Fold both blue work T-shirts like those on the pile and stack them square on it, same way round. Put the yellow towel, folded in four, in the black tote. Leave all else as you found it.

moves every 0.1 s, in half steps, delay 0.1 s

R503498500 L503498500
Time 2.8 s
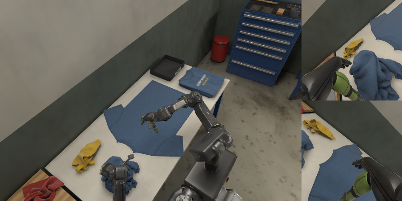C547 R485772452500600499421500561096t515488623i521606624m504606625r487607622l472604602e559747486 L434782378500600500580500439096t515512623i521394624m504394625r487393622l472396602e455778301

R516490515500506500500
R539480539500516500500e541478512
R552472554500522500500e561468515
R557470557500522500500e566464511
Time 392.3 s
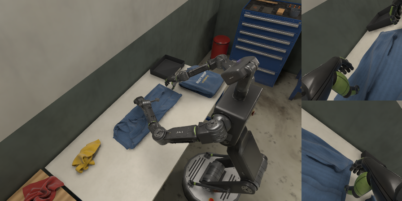C547 R526805582488599510426485565045t515517624i521577626m504578625r487577622l472580610e622737571 L468803529491597521538523411050t515485624i521421625m504421625r487421622l472418609e504756423

R504464495499490498500t500505499i500497499m500499500 L513474520496512498500t501495500i500503500m500501500r500501500
R504466492499492498500t500500501i500499500 L512476516499510498500t500499500i500501500
R504480495t500499500 L509482508500506500500m500501500e496484515
R502490496500498500500
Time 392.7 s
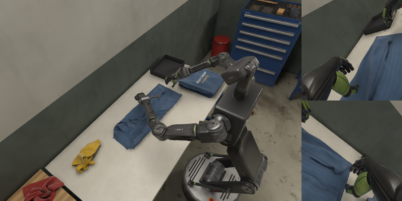C547 R527798582489599508421486560042t515519624i521575625m504577625r487577622l472579610e625733572 L470799533494598520531521407046t515483624i521423625m504422625r488422622l472420609e504753428

Rt500499500 L500496497500500500500t500501500
R500498497
hold
hold
L500498497
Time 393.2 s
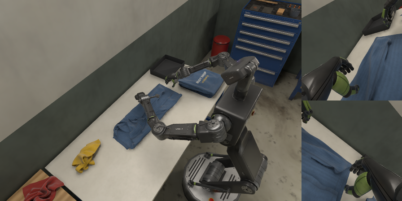C547 R527798582489599508421486560044t515517624i521576625m504577625r487577622l472579610e625732572 L470798533493598520531521407047t515484624i521422625m504422625r488422622l472420609e504751428

R499498496 L499498496
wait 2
L500498497
hold
R502498496
R504498495 L504498495 B501499500
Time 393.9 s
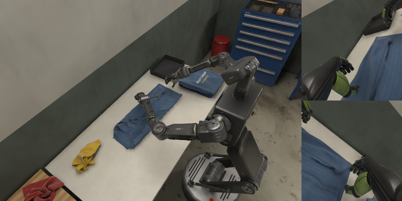C547 R526798581489599508421486560044t515517624i521576625m504577625r487577622l472579610e625733572 L470798533493598520531521407047t515484624i521422625m504422625r488422622l472420609e504751428

R505498494 L504498492 B502499500
R506498491 L506498491 B504499500
R506498488 L507498490 B505498500
R506496488 L508498487 B506497500
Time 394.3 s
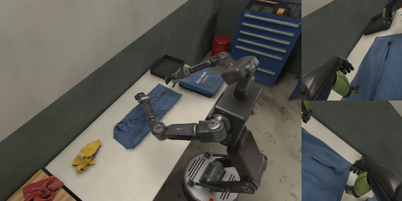C547 R527798581489599508421486560044t515517624i521576625m504577625r487577622l472579610e625733573 L470798533493598520531521407047t515484624i521422625m504422625r488422622l472420609e503751428

R509498486 L509498486 B507497500
R511498482 L511496482 B509497500
R512498479 L512498479 B510496500
R512496479 L511498477 B510495500
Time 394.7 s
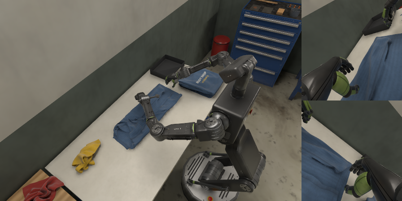C547 R527798581489599508421486560044t515517624i521576625m504577625r487577622l472579610e625733576 L470798533493598520531521407047t515484624i521422625m504422625r488422622l472420609e500752427

R513498478e503496500 L513498478 B511495500
R515498477e504492502 L517496475 B512495500
R515496474e506500501 L518498474 B513495500
R517498473e504506499 L517500473 B514495500
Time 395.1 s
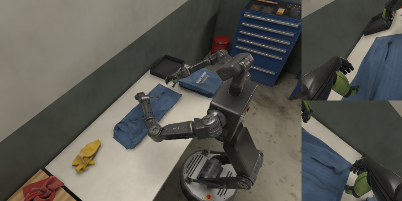C547 R527798581488599509421486560044t515517624i521576625m504577625r487577622l472579610e624732581 L470798533493598520531521407047t515484624i521422625m504422625r488422622l472420609e497753426

R517498473e504504499 L517496473 B515494500
R516500471e503500500 L516500471 B515494500
R519500471 L516500471 B515494500
R519496469 L519496469 B515494500
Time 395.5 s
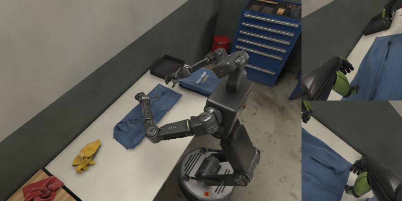C547 R527799581489599508421486560044t515517624i521576625m504577625r487577622l472579610e622733586 L470799533493598520531521407047t515484624i521422625m504422625r488422622l472420609e493754425

R519496469 L519496469 B515493501
R519498469 L519498469 B515493501
R517498470 L519498471 B516493500
R519500469 L517498470 B516494500
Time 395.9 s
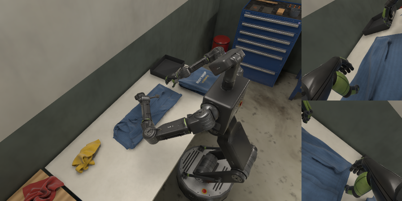C547 R527798581489599509421486560044t515517624i521576625m504577625r487577622l472579610e620734593 L470798532493598520531521407047t515484624i521422625m504422625r488422622l472420609e490755424

R517500470 L519498471 B515494500
R519498471 L517500470 B515494500
R519496471 L517498470 B515494500
R517498473 L517498473 B514494500
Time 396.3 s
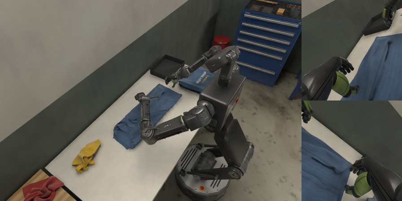C547 R527798581489599509421486560044t515517624i521576625m504577625r487577622l472579610e617735599 L470798532493598520531521407047t515484624i521422625m504422625r488422622l472420609e486755424

R515498474 L515498474 B513494500
R515498474 L517498475 B513495500
R514498475e492498499 L515498477 B512495500
R512498476 L513498478 B511495500
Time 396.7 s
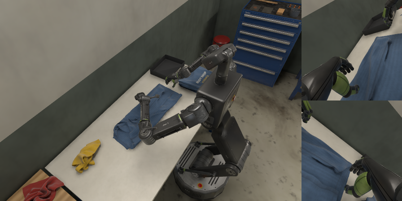C547 R527798581489599508421486560044t515517624i521576625m504577625r487577622l472579610e614736604 L470798532493598520531521407047t515484624i521422625m504422625r488422622l472420609e484755423

R511496482 L512498479 B510496500
R514498482 L514498482 B510496500
R511498484 L511498484 B509496500
R509498486 L509498486 B507497500
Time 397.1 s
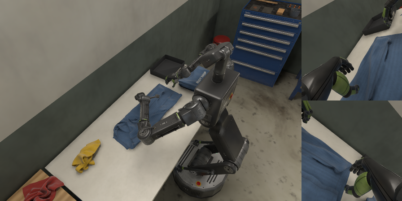C547 R527798581489599508421486560044t515517624i521576625m504577625r487577622l472579610e611736608 L470798532494598520531521407047t515484624i521422625m504422625r488422622l472420609e482755423

R506498488 L509498488 B506498500
R506498488 L506498488 B505498500
R506498491 L504498492 B503498500
L504498495 B502499500
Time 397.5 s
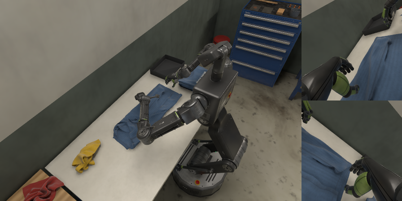C547 R527798581489599509421486560044t515517624i521576625m504577625r487577622l472579610e609737611 L470798533494598520531521407047t515484624i521422625m504422625r488422622l472420609e481755424

hold
hold
hold
R508496491500486500500 L514496522497510500500
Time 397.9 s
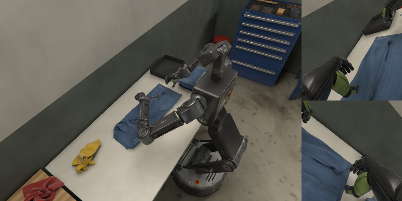C547 R527798581489599508421486560044t515517624i521576625m504577625r487577622l472579610e609737611 L470798532494598520531521407047t515484624i521422625m504422625r488422622l472420609e481754424

R515494487499470498500t500501500r500499500 L526494545496520501500t500499500i500501500r500501500
R518494484499464496500m500499500 L534492557496524501500m500501500
R518494484499466496500 L534494557494524499500m500501500l500501500
R517494483499466498500 L532494556494524499500t500495500i500502500
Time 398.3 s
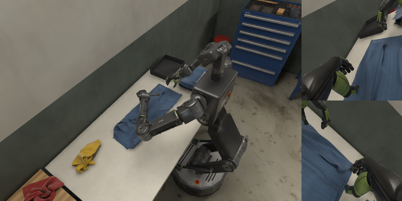C547 R529798579489599506412488545043t515518624i521576625m504576625r487577622l472579610e614735612 L474798540496598518520519404046t515483624i521423625m504423625r488422622l472420609e479755432

R517494483499464498500t500501500m500501500l500499500 L531494552496524501500t500499500i500501500r500501500
R517494483499464498500t501500500m500500501 L532492553496524501500t500495500i500503500m500501500
R517494483498466497500e523474501 L532492553494524499500t500499500i500501500r500501500l500501501
R517496483499466496500m500499500e518476501 L532494553494522499500t500501500
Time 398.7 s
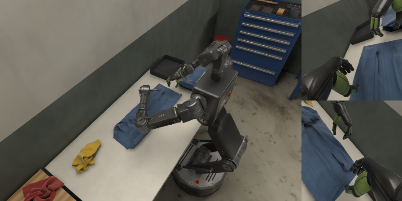C547 R532797575490599503403489521042t515518624i521576625m504576625r487576622l472578610e622732612 L481797552499599514502514401042t515481624i521424625m504423625r488423622l472421609e478754445

R515496484499464496500t500501500r500499500e517482500 L532494553496522501500t500502500m500501500r500501500l500501500
R517496483498464497500i500499500e517478500 L532494553496524501500
R515494484499466498500t499500500e512480499 L531494552496524501500
R512498486500466497500e500480500 L529500546496522501500
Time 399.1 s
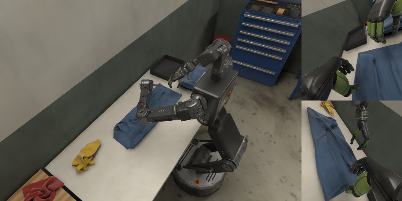C547 R536796572492600500400492495042t515519625i521576625m504575625r487576622l472578610e625727612 L488796564501600510485510402041t515481624i521425625m504425625r488424622l472422609e479752460

R509504488502466496500t500501500 L526502538497520502500
R506504488502466496500t500501500 L525504534498518501500
R506506488500468497500 L525504534498518501500
R506506488500468497500 L525504534497520502500
